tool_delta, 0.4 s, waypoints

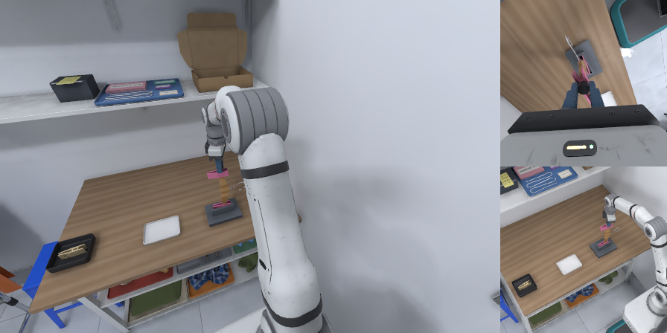R -121 492 629, 0 100 0, -4 0 -100, 21. Base. Camera 768, 0 61 79, 100 0 0

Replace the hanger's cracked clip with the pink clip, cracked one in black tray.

R500500499500500607479 B500500500
